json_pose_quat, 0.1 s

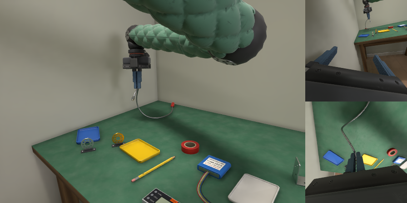R 771 -526 989, -16 6 -99, -41 -91 1, 5. L 408 172 909, 69 -72 -7, -68 -60 -43, 110. Camera -65 -431 1171, 94 -18 -29, -20 -98 -5
{"right": {"position": [0.771, -0.526, 0.989], "rotation": [0.014, -0.974, 0.209, 0.083], "gripper": 0.005}, "left": {"position": [0.408, 0.172, 0.909], "rotation": [0.124, 0.593, -0.430, 0.670], "gripper": 0.110}}

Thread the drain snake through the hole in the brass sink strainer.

{"right": {"position": [0.759, -0.491, 0.950], "rotation": [0.023, -0.972, 0.202, 0.118], "gripper": 0.000}, "left": {"rotation": [0.124, 0.592, -0.429, 0.670]}}
